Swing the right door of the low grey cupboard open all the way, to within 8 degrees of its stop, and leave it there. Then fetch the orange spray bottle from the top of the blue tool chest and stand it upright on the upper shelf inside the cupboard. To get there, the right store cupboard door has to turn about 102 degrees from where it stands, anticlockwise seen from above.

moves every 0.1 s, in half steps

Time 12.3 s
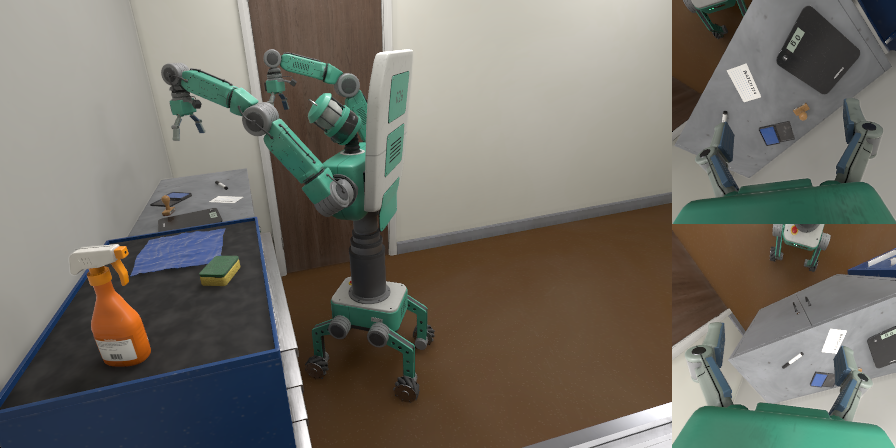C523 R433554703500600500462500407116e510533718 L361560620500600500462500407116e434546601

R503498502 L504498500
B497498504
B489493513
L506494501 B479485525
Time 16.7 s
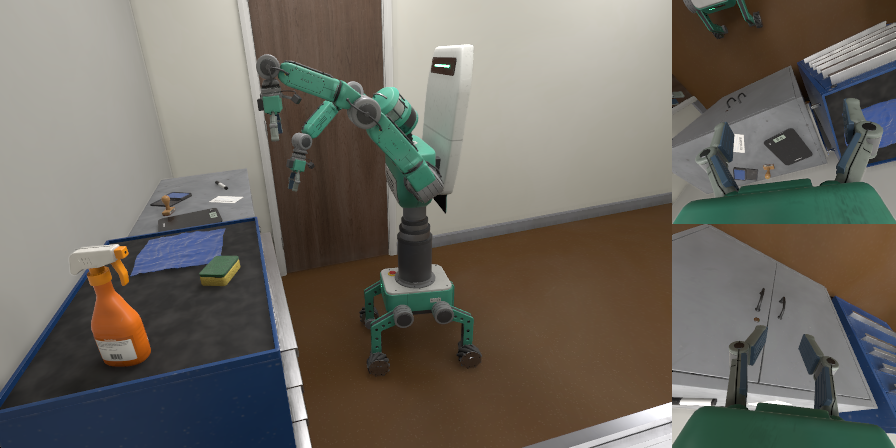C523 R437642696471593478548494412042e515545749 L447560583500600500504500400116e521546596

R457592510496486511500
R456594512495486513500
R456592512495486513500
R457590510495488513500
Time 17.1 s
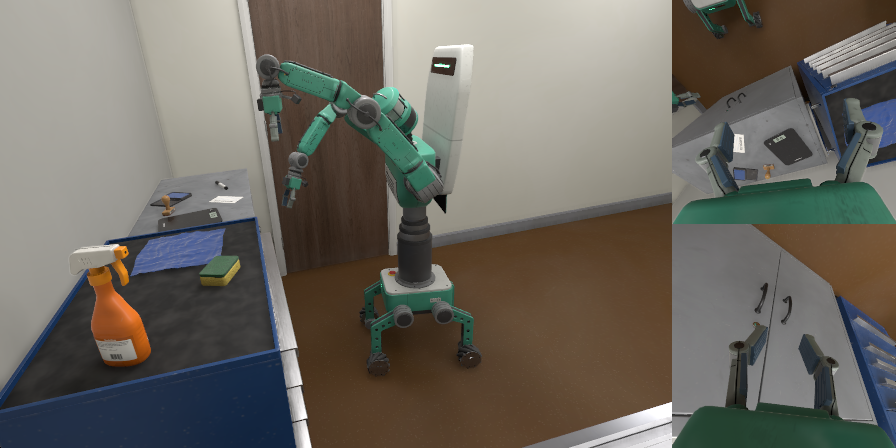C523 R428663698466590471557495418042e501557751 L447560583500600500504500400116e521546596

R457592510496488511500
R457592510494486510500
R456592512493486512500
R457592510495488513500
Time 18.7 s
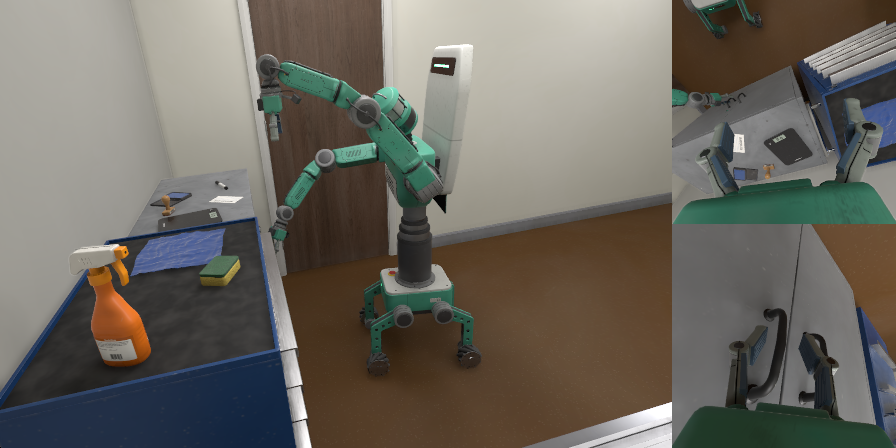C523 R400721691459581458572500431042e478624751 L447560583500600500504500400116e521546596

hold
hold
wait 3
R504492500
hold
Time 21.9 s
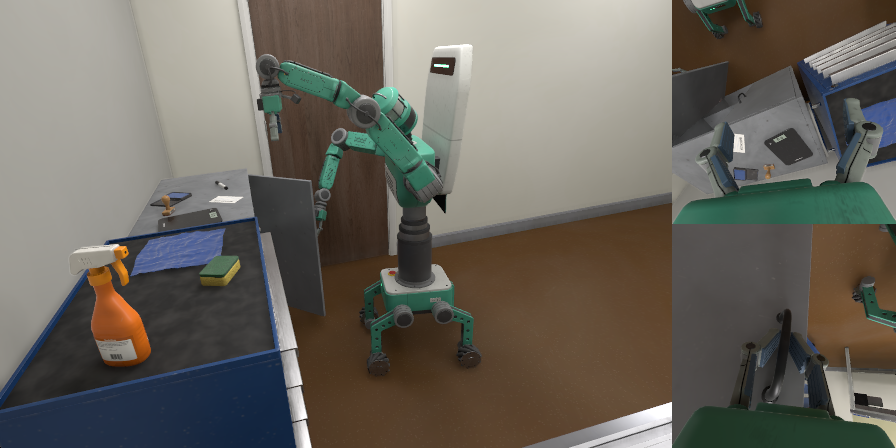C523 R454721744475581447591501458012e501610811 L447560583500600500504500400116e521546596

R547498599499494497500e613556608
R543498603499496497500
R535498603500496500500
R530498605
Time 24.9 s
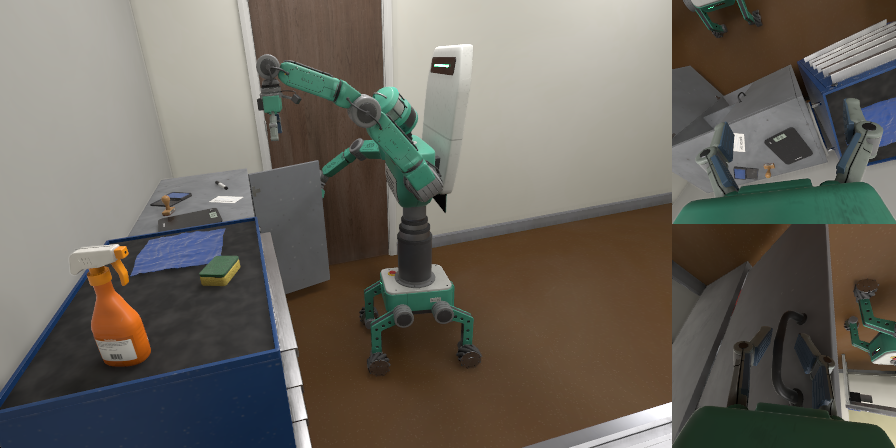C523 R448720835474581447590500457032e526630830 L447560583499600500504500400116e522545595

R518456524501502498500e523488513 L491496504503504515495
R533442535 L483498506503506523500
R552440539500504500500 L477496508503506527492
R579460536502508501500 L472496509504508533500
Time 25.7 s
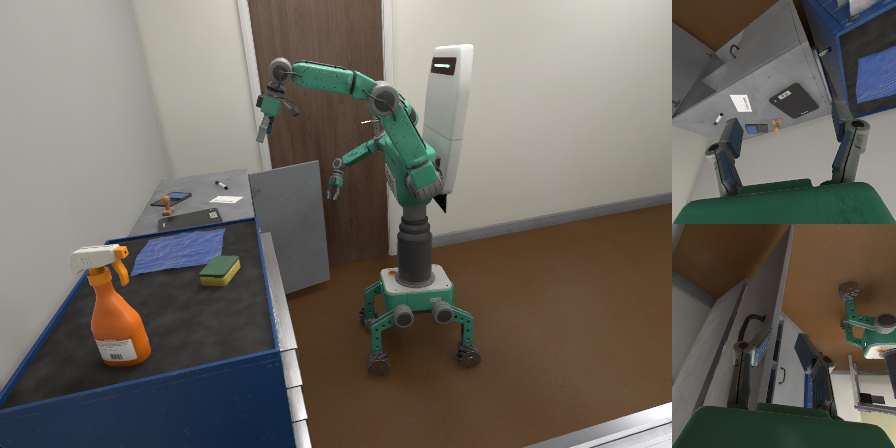C523 R479708846469583453584500445031e562622842 L434559588458591507492505400100e536537594

R594502464504518498500 L467496509505510535496
R580506440505520496500 L467494509505510535500
R562508427505518496500 L467494509505508535497
R546508427503516495500e548482493 L467496509505508535500
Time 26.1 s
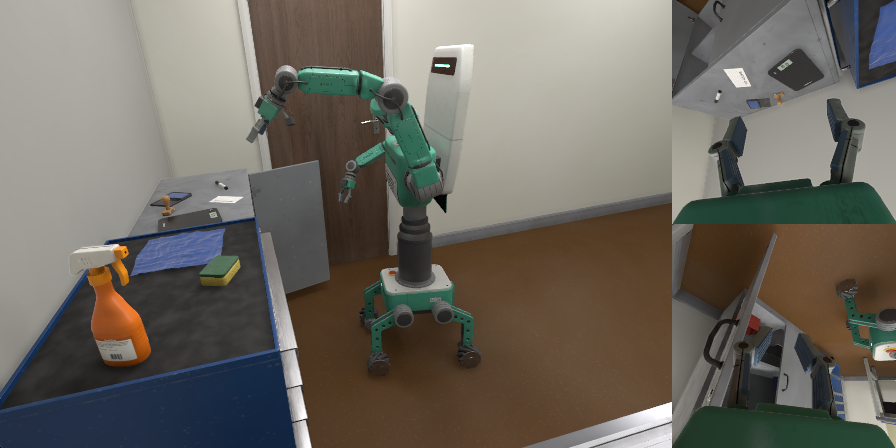C523 R496710834465585461575500434032e585622841 L427559591437577514484505401093e543535590

R536508433502514497500e528480495 L469494510505508535496
R528506442501510498500 L469494510505508535500
R521502459501508498500 L469494510503508534497
R511500481 L471492511504508533500
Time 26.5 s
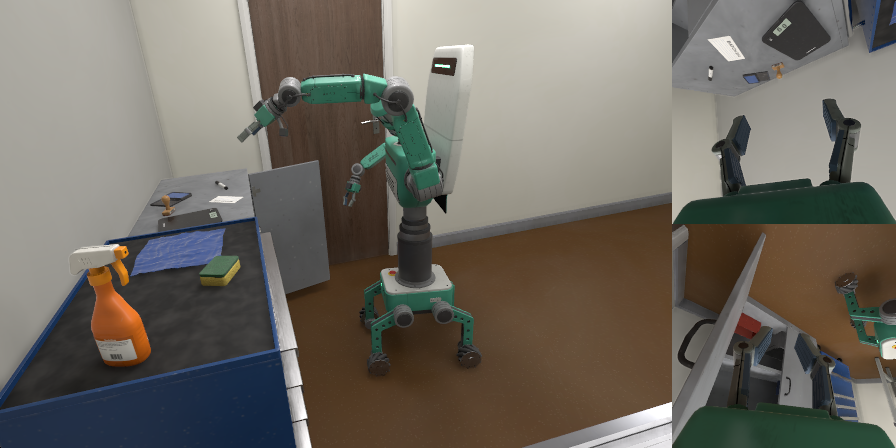C523 R501712823464587465570500428032e591618840 L419558593421558520477503403086e547535585

L473494510504508530497
L479496509503508527500
R501496498 L483494506503506523500
L485494503505504519500
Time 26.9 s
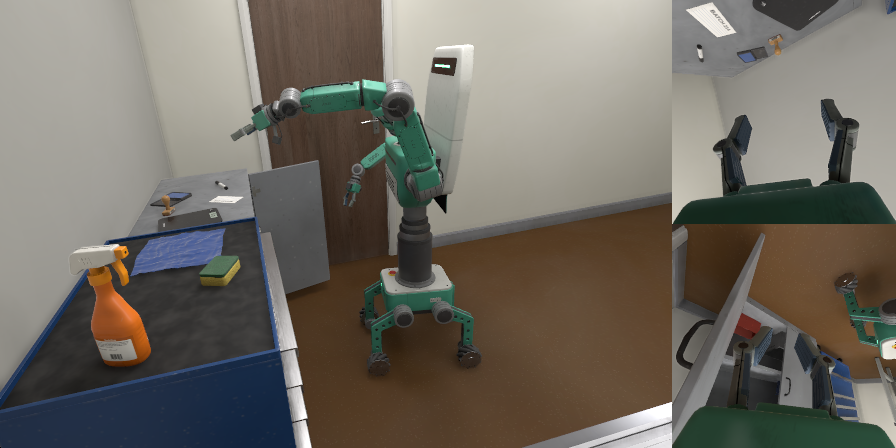C523 R501712823464586465570500428032e591618840 L414557595413542526472500404083e546537577

L489496503504504514500
L496498500500502507500
hold
hold
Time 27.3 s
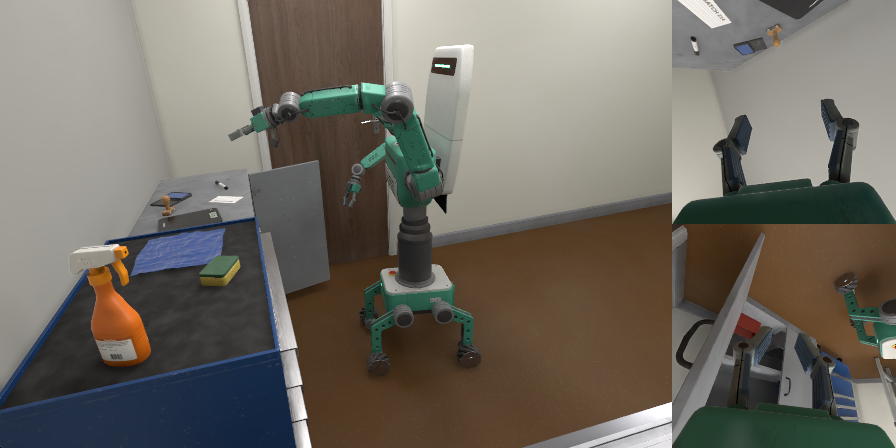C523 R501712823464586465570500428032e591618840 L413557596411537527471500404083e546539574

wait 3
R499496497 L504496498
L505496496
L505496496
hold
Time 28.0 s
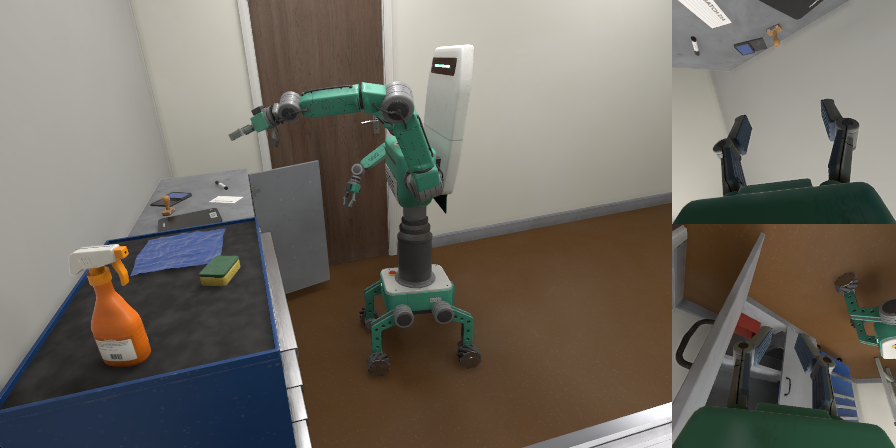C523 R501712823464586465570500428032e591618840 L413557596411537527471500404083e546539574

hold
hold
B501502500
B502508501
B503515503
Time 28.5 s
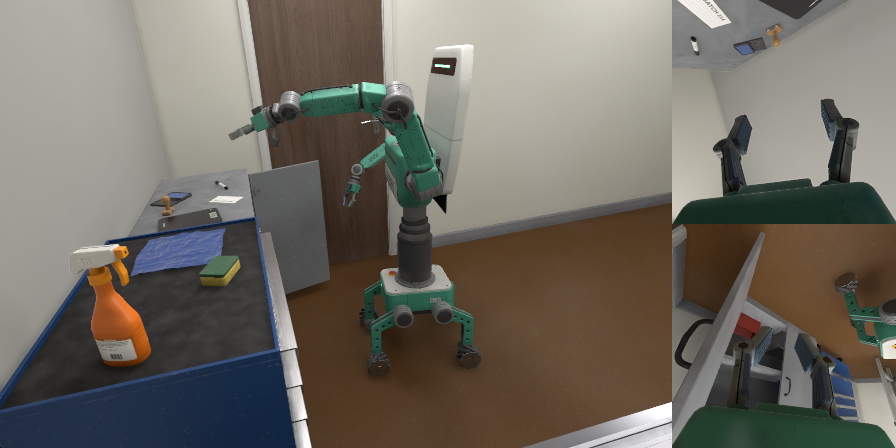C523 R500712822464586465570500428031e590618838 L413556595411538527471499404083e546539572

B503522504
B505528505
R503492495 B506534506
B507539507
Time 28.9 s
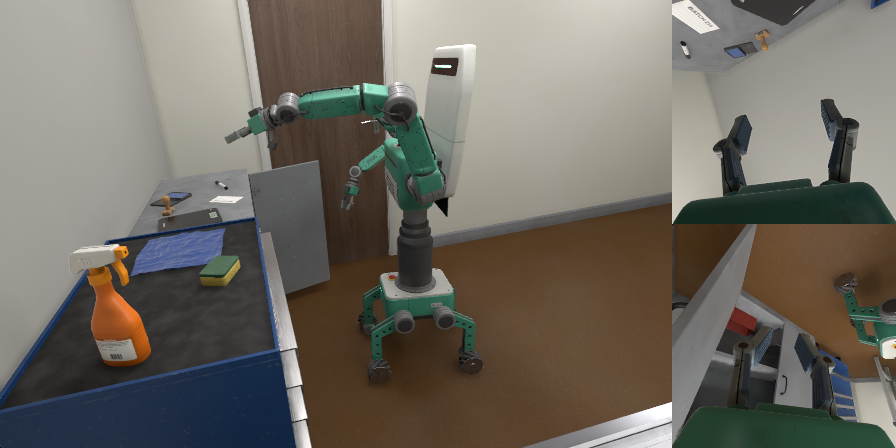C523 R497712811465586464571500429031e587618827 L413557583411537526472500404083e546539559

B508544507
B510549508
B510554510
B511558510
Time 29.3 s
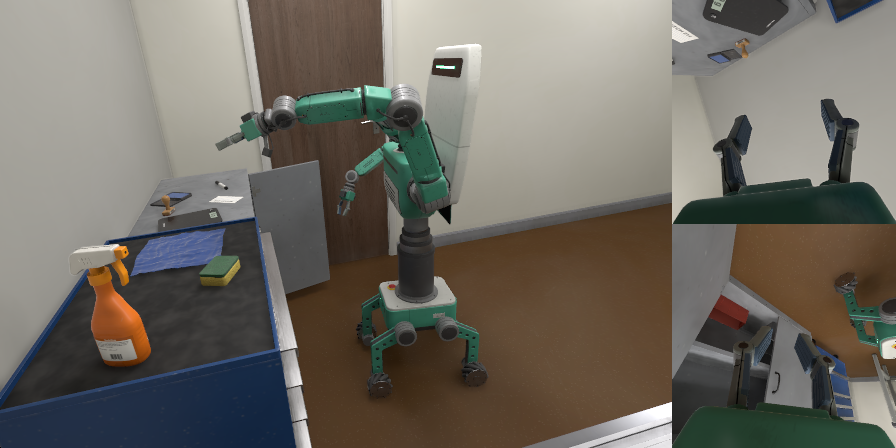C523 R490712785466586463573500431032e580618806 L412557554410538523475500403083e546539537

B511563511
B512566511
B512568512
B513569512
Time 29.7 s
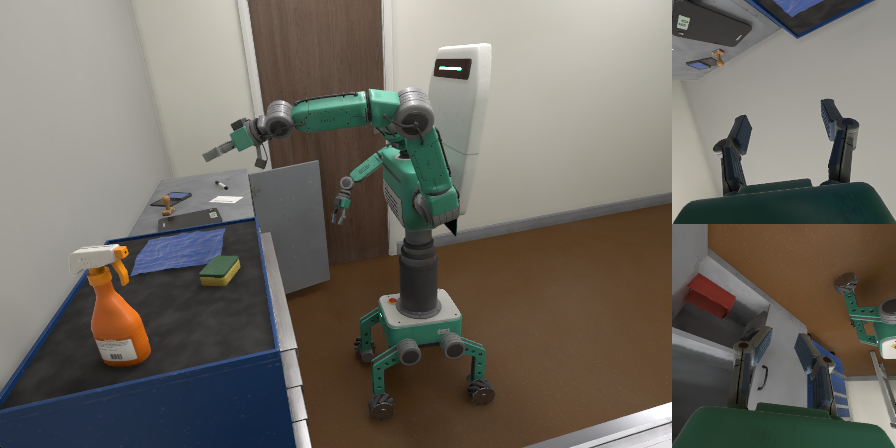C523 R483712753467587462575500434031e572618777 L413557520410538520478500402083e547539508

B513571513
B513571513
B512571512
B512570512
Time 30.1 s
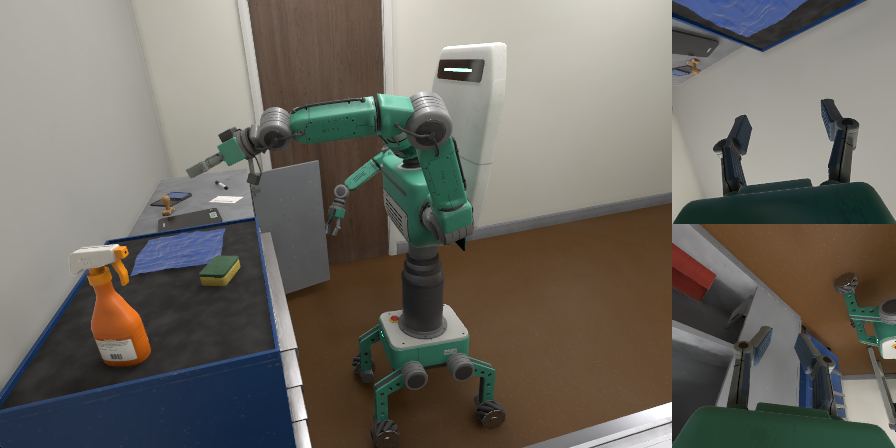C523 R476712718468587461577500437032e564618745 L415557482409538517482500402083e550539476

B512569512
B513568512
B512565511
B511562511
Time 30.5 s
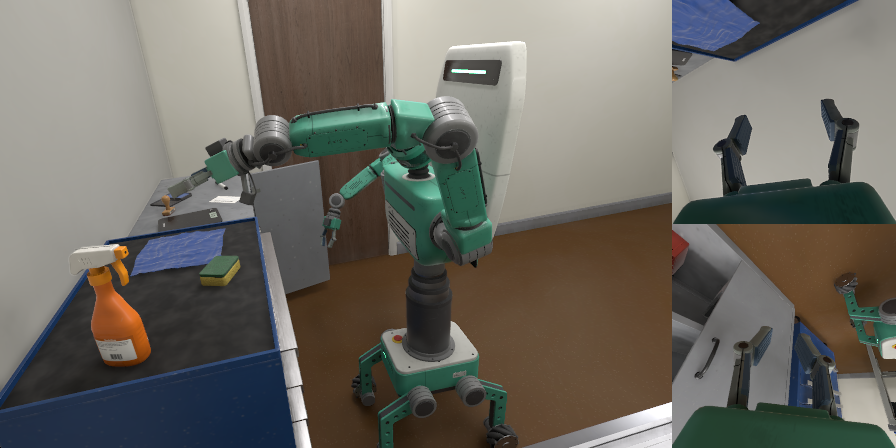C523 R471712685470587460580500440032e558618715 L418557447408538514485500401083e553539445

B510558511
B510555510
B509550508
B509544507
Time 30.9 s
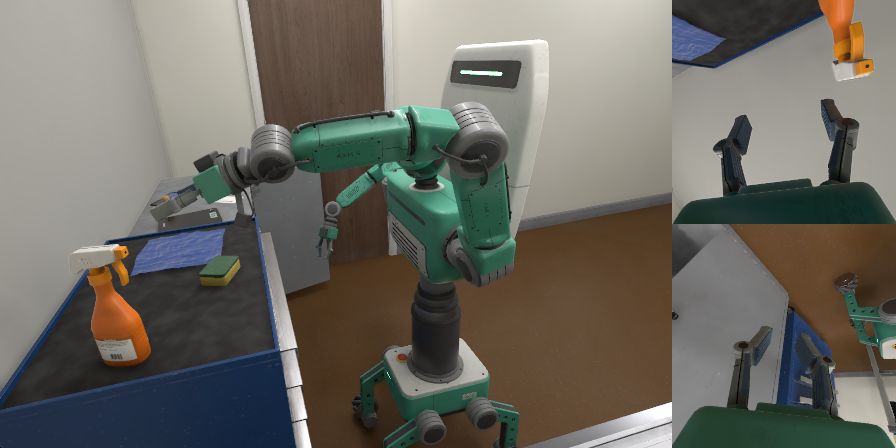C523 R468712657471587459581500442032e554618690 L422557418408538511488500401083e557539421

B508539507
B506533506
B504527505
B504521504
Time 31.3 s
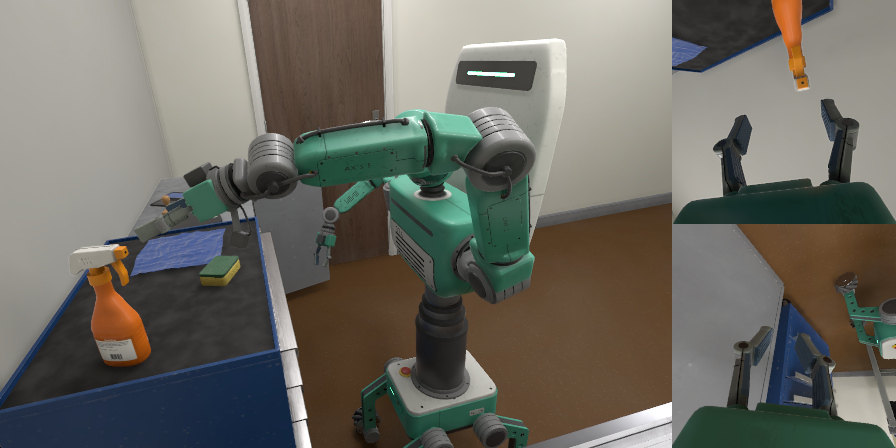C523 R466711640472587459582500443032e551618674 L425557399408537509490500400083e560539405

B503515503
B502508501
hold
hold
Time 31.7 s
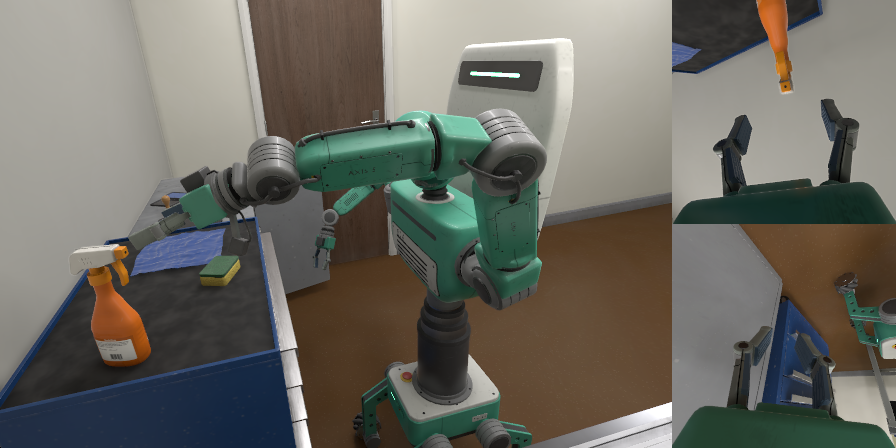C523 R466712635472587459583500444032e551618670 L426557394408537509491500400083e560539401

hold
hold
hold
hold
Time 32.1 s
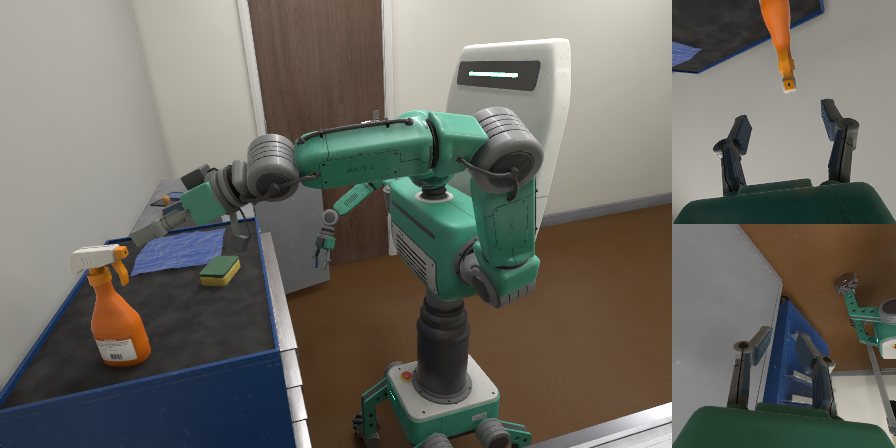C523 R466712636472586458583500444032e551618670 L426557396408538509491500400083e560539401

L486504497500498500500
L469512498
L449520501502496501500
L440524500502494501500
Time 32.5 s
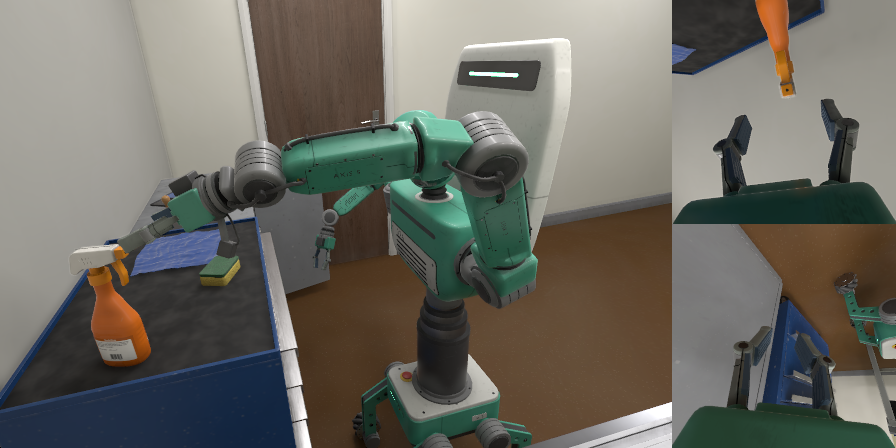C523 R466712635472587458583500444032e551618670 L419559395408538507492500400083e553540402

L439524502
L442522501
L449520501
L455518502
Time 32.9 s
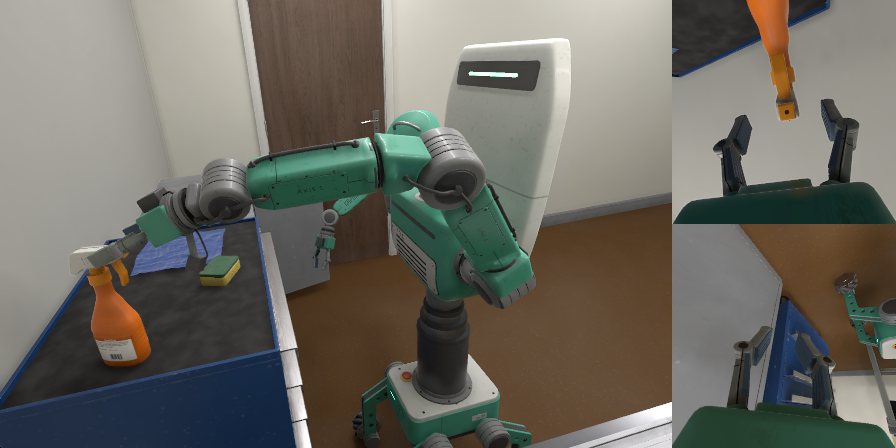C523 R466712635472587458583500444032e551618670 L405565396408538506494500400083e540546404

L462514501
L468512500
L474508501
L481506501
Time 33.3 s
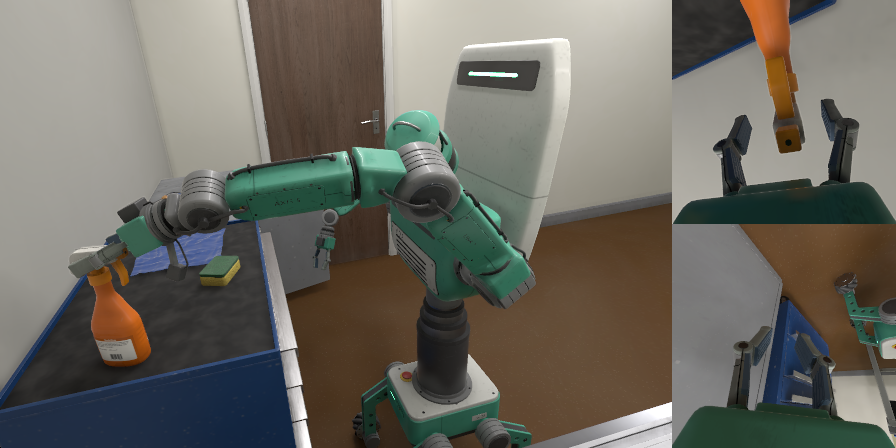C523 R466712635472587458583500444032e551618670 L397568396408538506494500400083e532550405

L491502499
hold
hold
hold
hold
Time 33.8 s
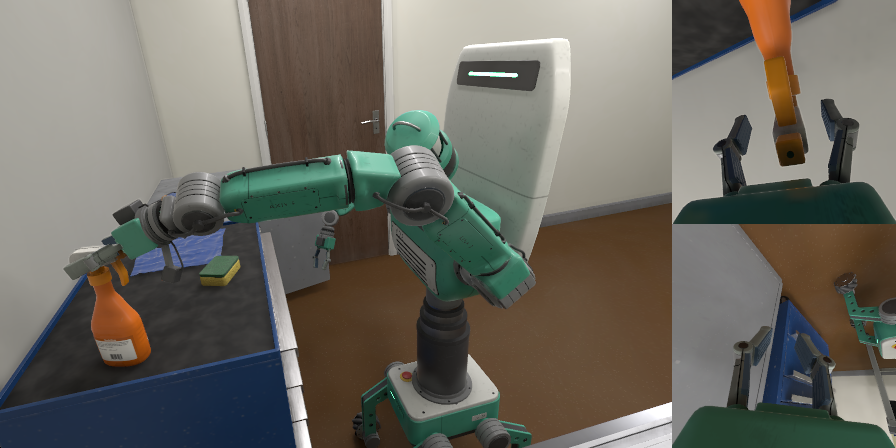C523 R466712635472586458583500444032e551618670 L396569397407537506494500400083e530552405

L504496498500500500460
L504496498500500500460
L503496499500500500460
L503498499
hold
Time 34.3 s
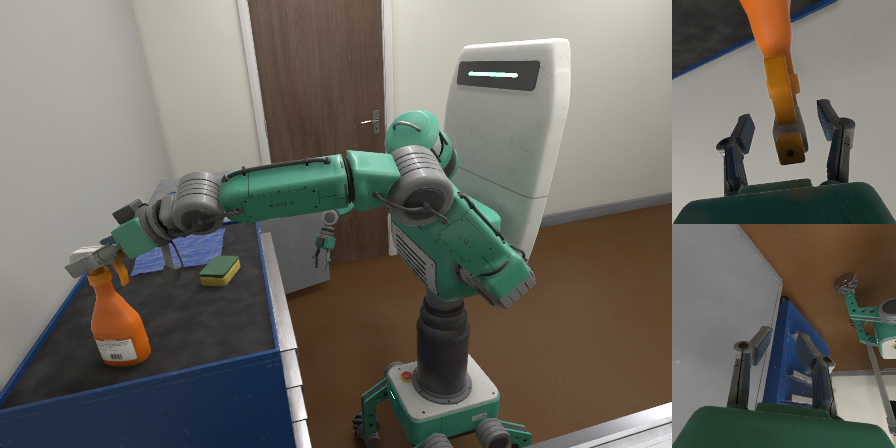C523 R466712635472586458583500444032e551618670 L396569397408538506494500400076e530551406

L504498498499500502460
L504496498499500502460
L503498499500500500472
L503494499
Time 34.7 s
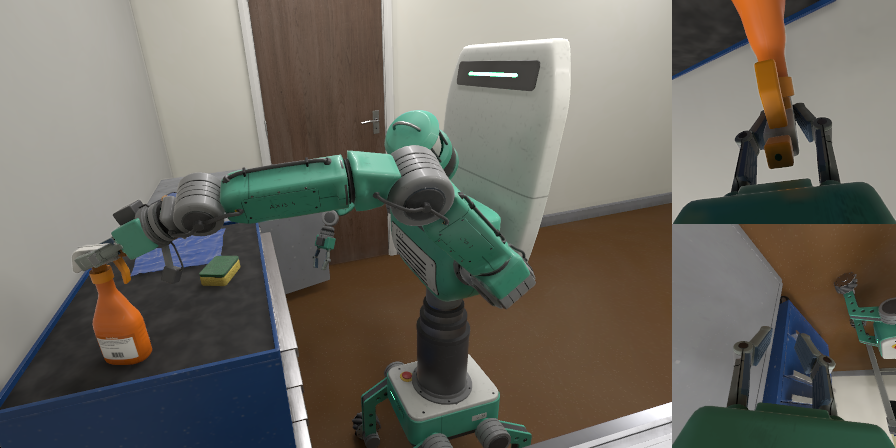C523 R466712635472586458583500444032e551618670 L396569396407537505494500400025e530551406

L503476499
L504454498
L513428494501496503500
L524416486501492503500
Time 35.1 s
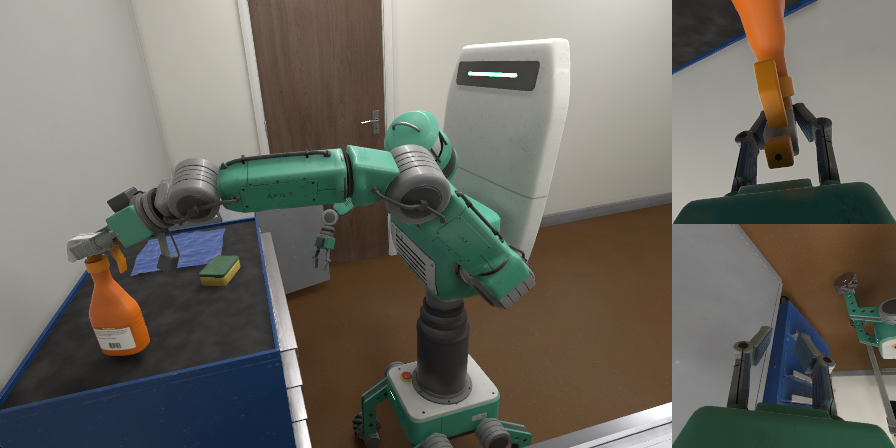C523 R466712635472587458583500444032e551618670 L396562396408538505495500400025e530551408

L547432467499480502500
L567462448499470502500
L580482437499464502500
L583490435500464500500
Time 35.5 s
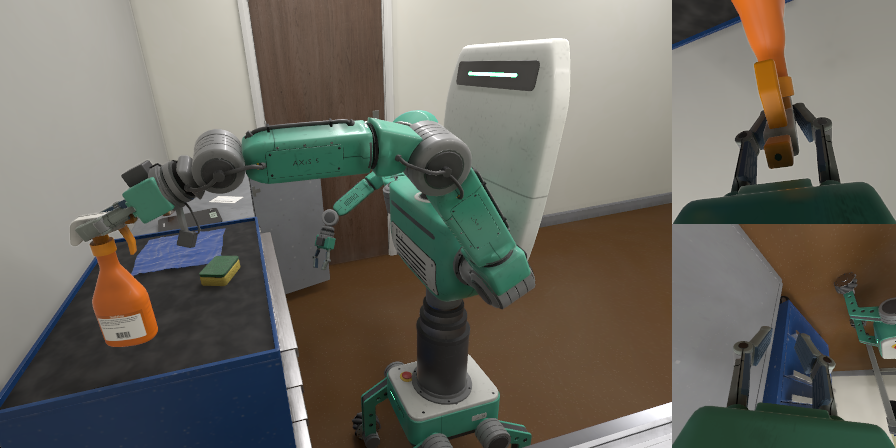C523 R466712635472586458583500444032e551618670 L408553386408537486515500401025e540541415

L581494436501464498500
L581496436501462498500
L581494436500462500500
L581494438500464500500
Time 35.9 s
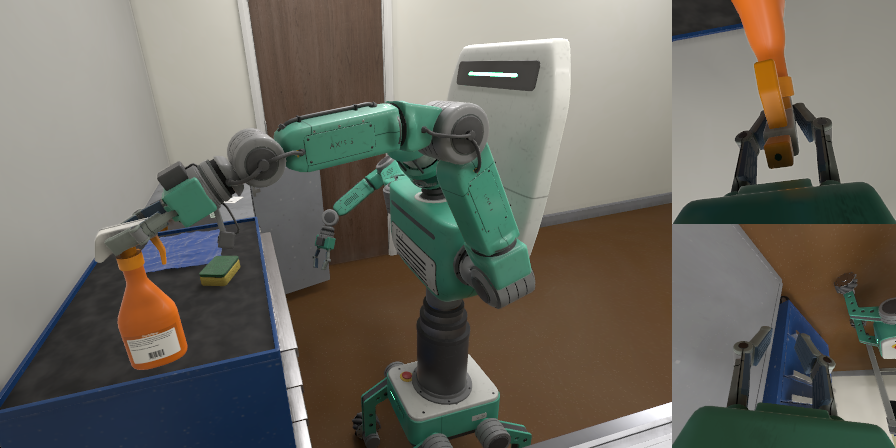C523 R466712635472586458583500444032e551618670 L425552373415537462541500409025e549534427

L581494436500464500500
L581496436500462500500
L580496437500462500500
L581496438500462500500
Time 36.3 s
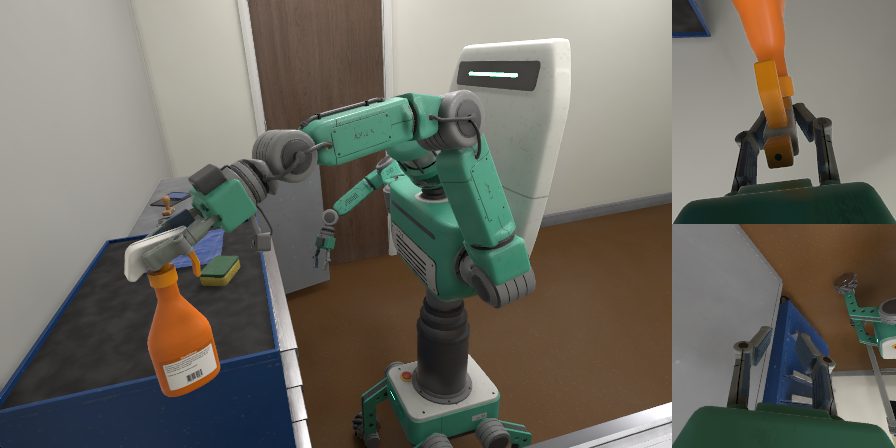C523 R466712635472587458583500444032e551618670 L443552359428537441564500423025e551533440

L581494438500462500500
L580496437500464500500
L579496439500464500500
L580496437500462500500
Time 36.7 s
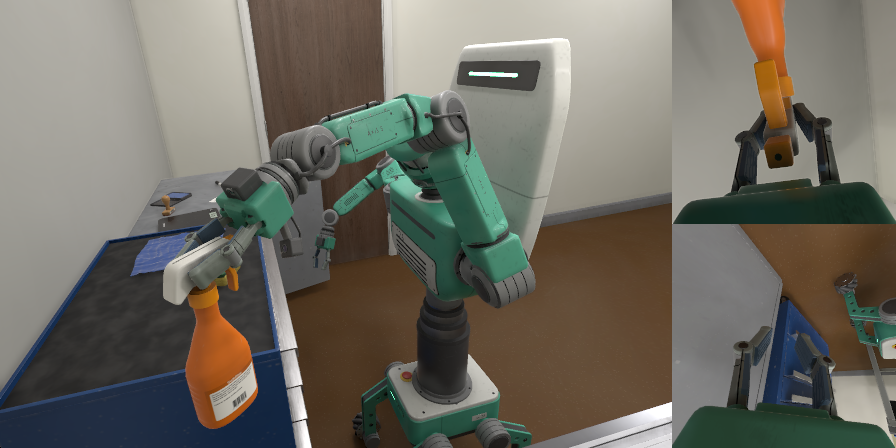C523 R466712635472587458583500444032e551618670 L460552345447537424582501443025e547535448

L581496438500462500500
L580498440500464500500
L579496439498464499500
L579496439498462499500
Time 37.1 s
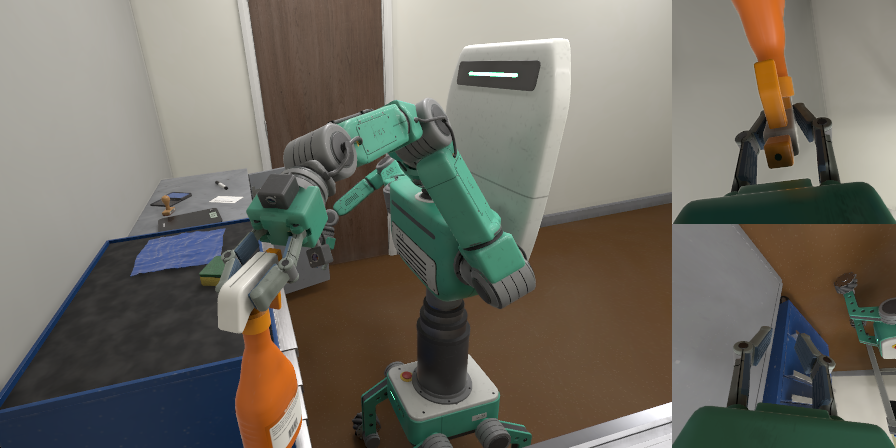C523 R466712635472587458583500444032e551618670 L475552334466537414593501464025e539539451

L579496439500462500500
L580496440500464500500
L581496438500464500500
L580496440498464499500
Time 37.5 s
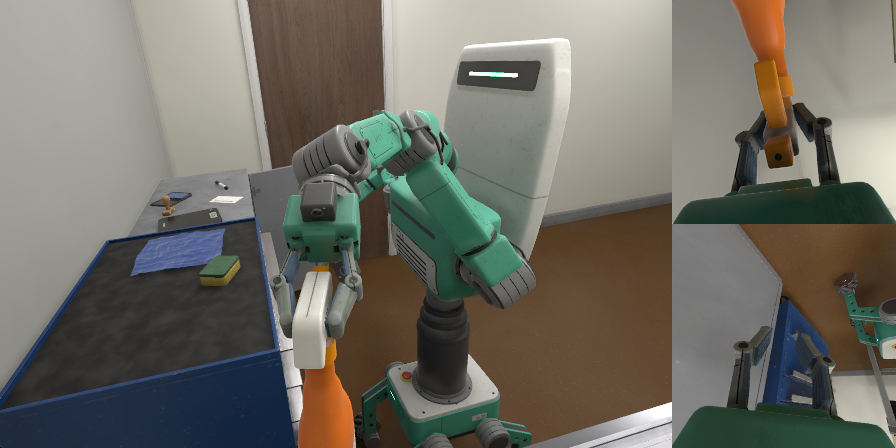C523 R466712635472586458583500444032e551618670 L495551319494537407600501494025e531544446

L578498441499464497500
L573498445501466498500
L567496451500470500500
L559496458497474501500
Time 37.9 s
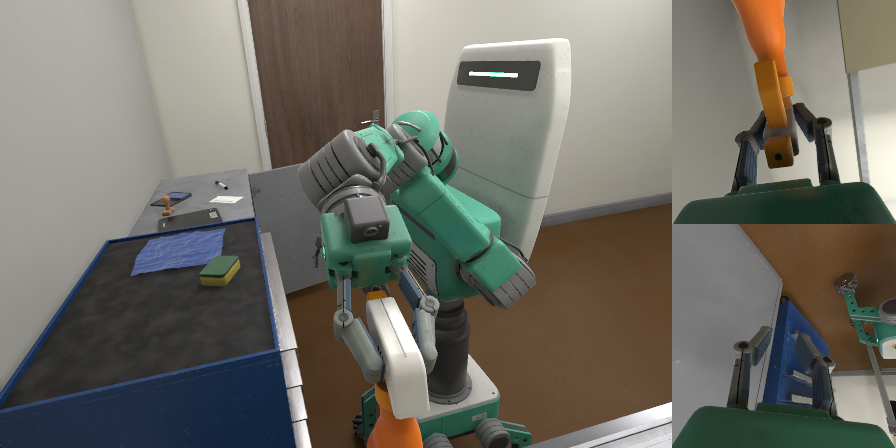C523 R466712635472587458583500444032e551618670 L511551307518538409598500519025e525548435

L548496465500478500500
L538496473500484500500
L525496484500492500500
hold
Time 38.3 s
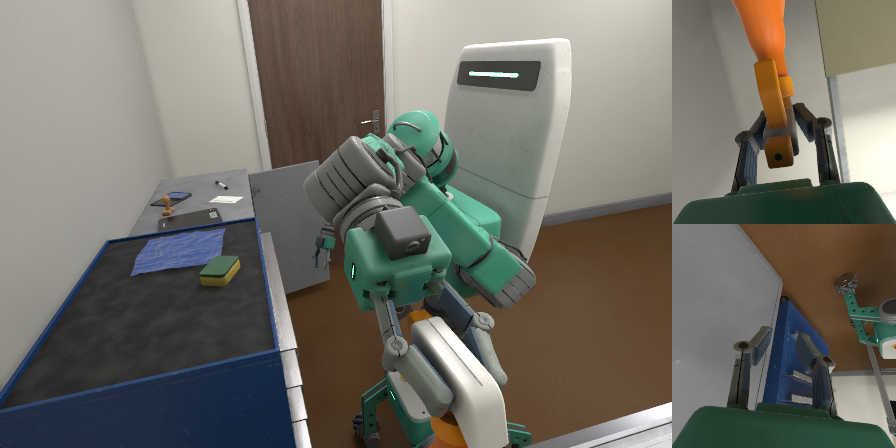C523 R466712635472587458583500444032e551618670 L519552301529537412595500531025e523550429

hold
hold
hold
hold
B500499499
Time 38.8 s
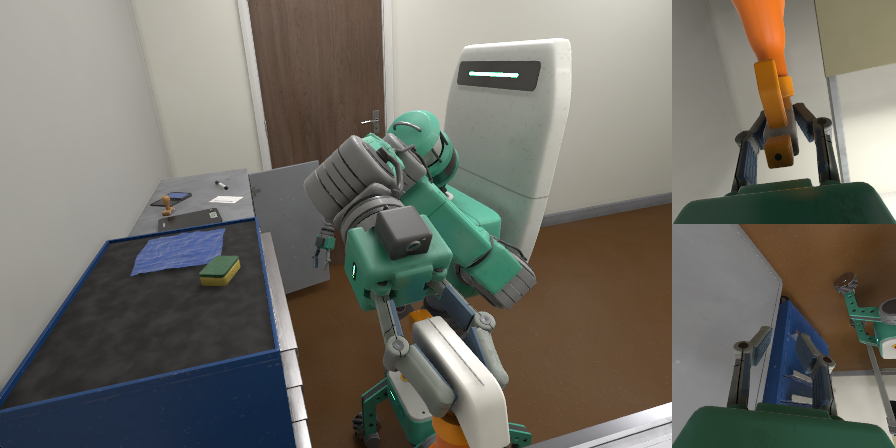C523 R466712635472587458583500444032e551618670 L519551301529537412595500531025e523550429

B501496494
B503493488
B505489482
B506485476
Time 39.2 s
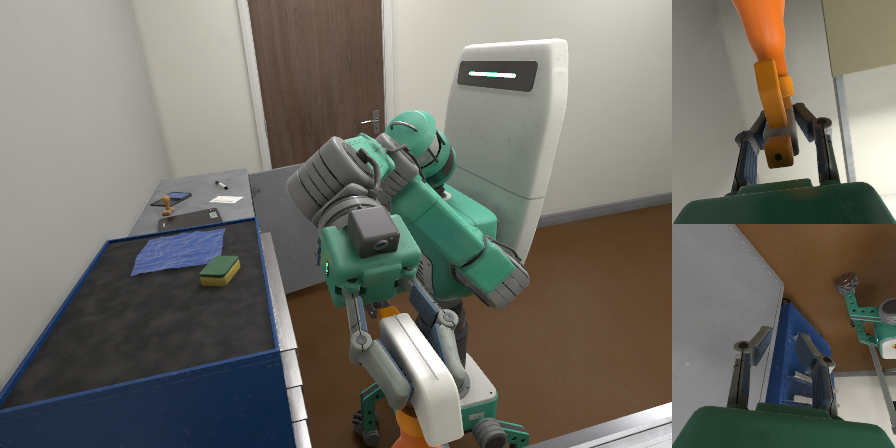C523 R468711641471587460581500441032e554618673 L510552304525538411596500527025e518550433

B507481469
B508478463
B509475458
B510472453
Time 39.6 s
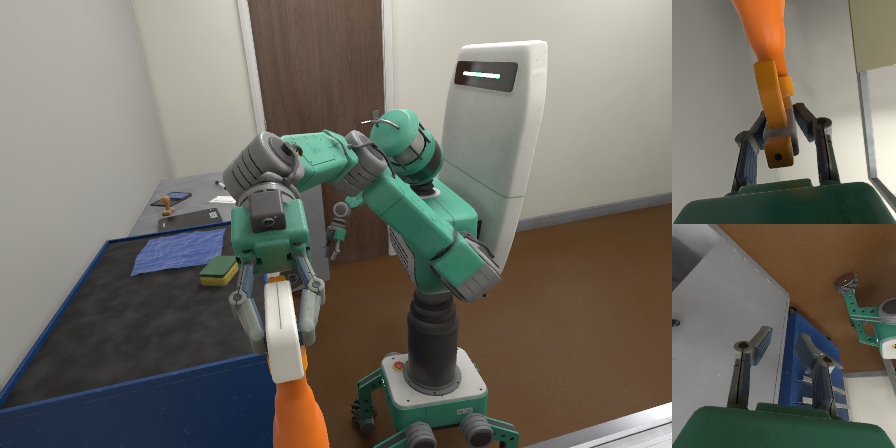C523 R478712660466587463574500433032e567618682 L482552321516538409599500517025e505550448

B511468448
B513465442
B513463438
B514460434
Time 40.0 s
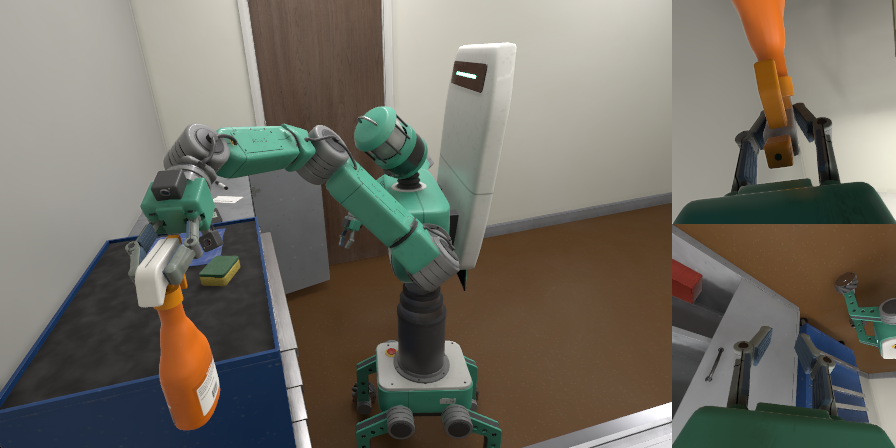C523 R497712687460587469561500421032e588618693 L442552352500538407600500500025e487550473

B514458430
B515455426
B515454424
B516452421
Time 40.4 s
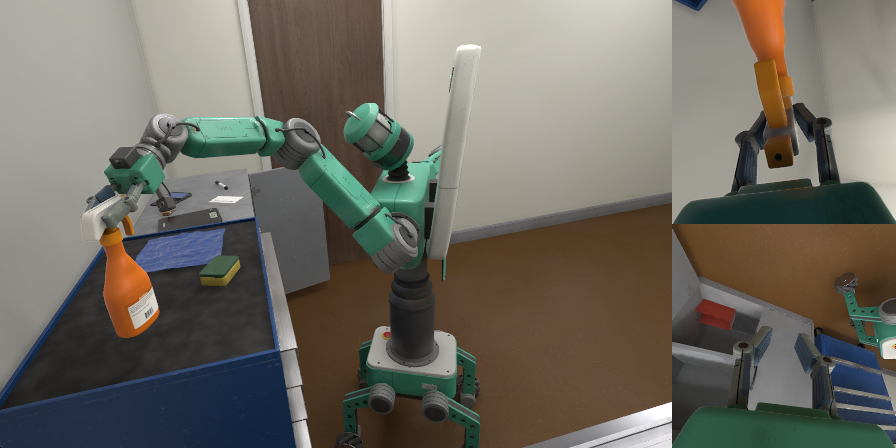C523 R527712716455587479542500409032e618618703 L401552402479538410598500478025e470550510

B516451418
L505492503 B516450417
B517449417
B517449416
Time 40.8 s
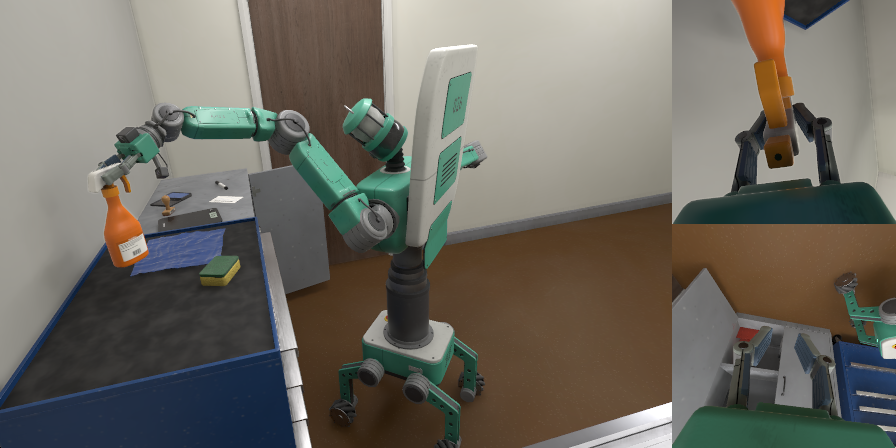C523 R563712738451587489521500402032e653618704 L371552459460538416590500457025e462550555

B517449415
B516449416
B516449416
B516450418
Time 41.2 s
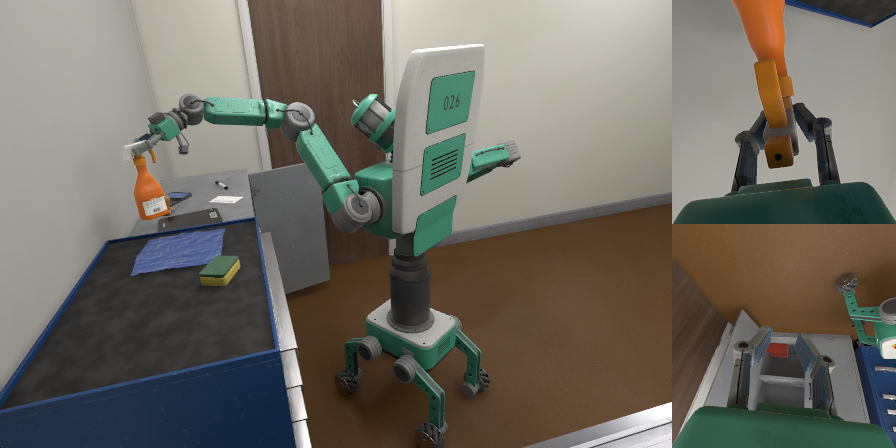C523 R616712753450587504492500400032e689618697 L352552541438538431574500433025e466550601

B516451420
B516453421
B515454424
B515456427
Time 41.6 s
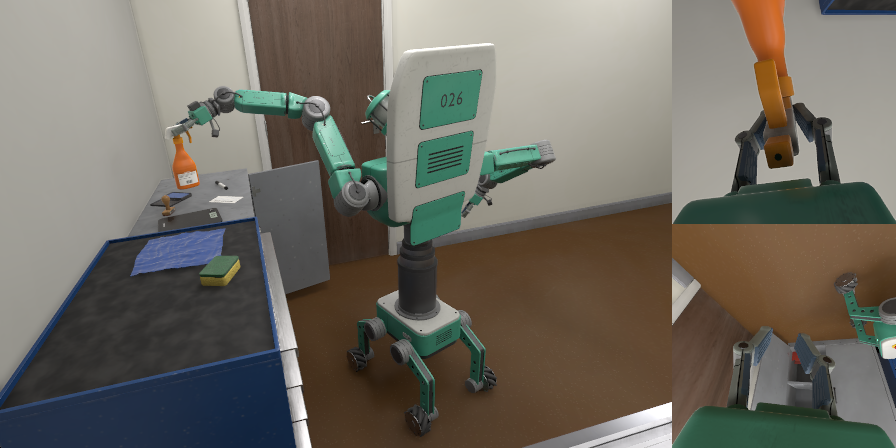C523 R662712755452587515469500405032e719618682 L356551612423537448556500417025e480550643

B514458431
B513461435
L499498495500500500500 B512463438
B512466443
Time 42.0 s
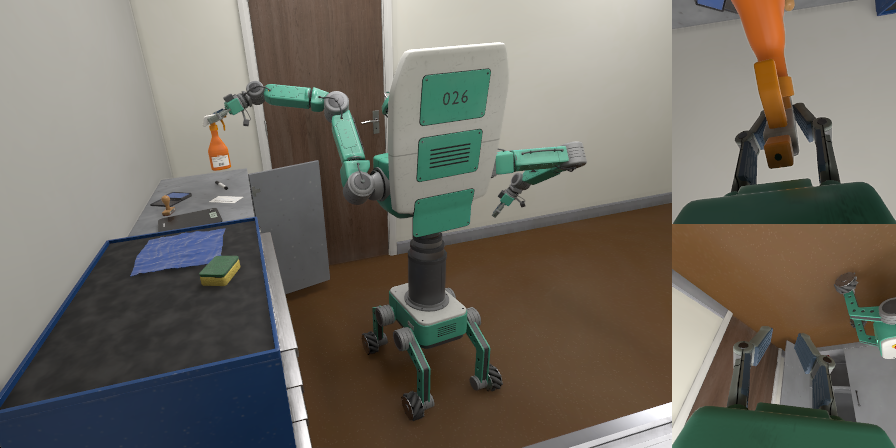C523 R701712747456586525450500413032e742618665 L372551669414537464538500408025e499550674

B511469448
B510472454
L499496495 B509476459
B508479464
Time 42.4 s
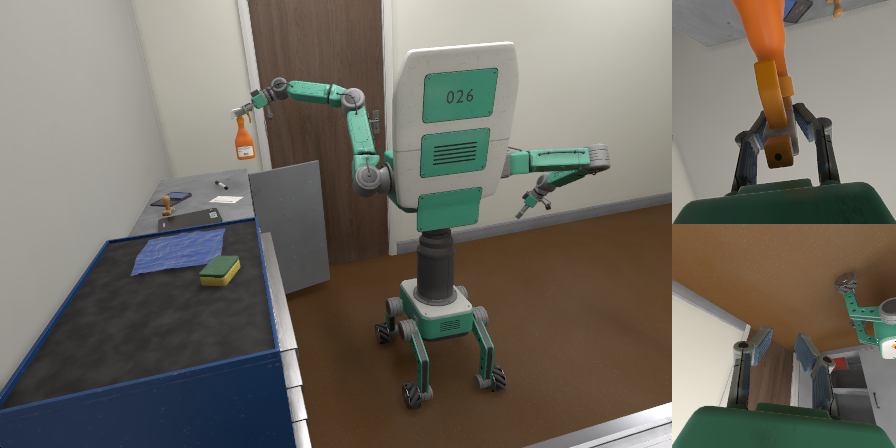C523 R726712737460586531438500421032e755618649 L390551707410537477525500403025e516551694

B507483470
B505486477
B504490483
B503494489
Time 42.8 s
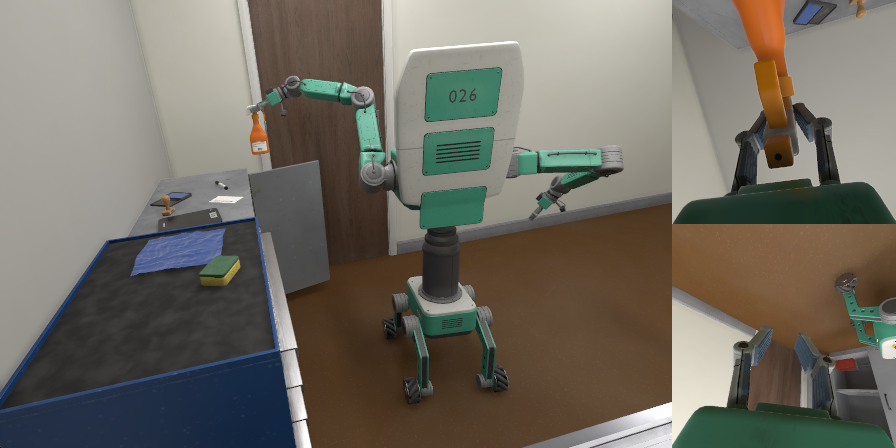C523 R739712730463586534433500426032e761618641 L401551725409537484517500401025e526551703

hold
hold
hold
hold
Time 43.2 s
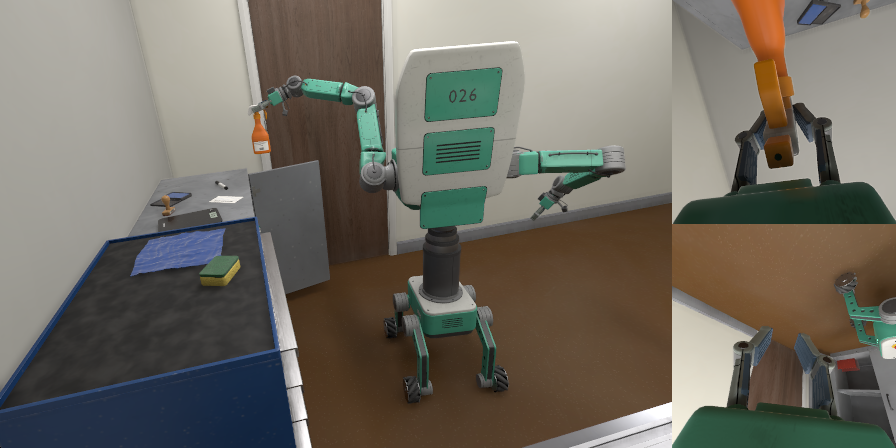C523 R740712729463587534432500427032e761618640 L401552727409537485516500401025e527550704

hold
hold
hold
hold
